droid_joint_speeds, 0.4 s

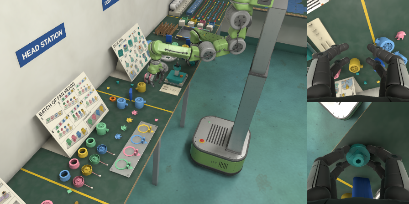R joints -9 -5 -3 109 137 124 100, 381 -151 19, 0 0 -100, 70 71 0, 34, tips 19 -24 146, 18 26 146, -18 26 146, -18 -24 146. L joints 26 -9 69 42 135 127 -5, 482 397 148, 0 0 -100, 39 92 1, 39, tips 19 28 146, 18 -28 146, -18 -28 146, -18 28 146. Torso joints 785. Base. Camera -54 1752 1197, 28 -71 -64, -92 -39 3

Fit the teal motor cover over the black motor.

[-0.02, -0.07, 0.34, 0.24, -0.66, 0.93, -0.63, 0.85, 0.000, 0.000, 0.000, 0.000, 0.000, 0.000, 0.000, 0.000, 0.000, 0.000, 0.000, 0.000, 0.00, 0.00, 0.00, 0.00, 0.00, 0.00, 0.00, 0.69, 0.000, 0.000, 0.000, 0.000, 0.000, 0.000, 0.000, 0.000, 0.000, 0.000, 0.000, 0.000, 0.000, 0.000, 0.000, 0.000]
